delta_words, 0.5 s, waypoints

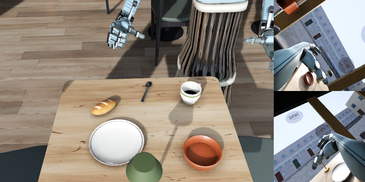R -32 540 851, 74 5 -68, -62 -36 -70, 75, tips 16 40 129, 25 132 127, 6 132 127, -11 132 122, -27 135 106. L 406 554 768, -93 -15 -35, -35 2 94, 108, tips 16 -23 126, 25 -155 127, 7 -155 127, -11 -156 122, -28 -156 103. Camera 826, -2 69 72, 100 3 0

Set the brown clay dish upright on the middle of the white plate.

R right 76 down 53 near 71 tipaway 4 ccw 8 tipleft 17 close 16t500505499i500493500m500493500r500493500l500493500 L right 0
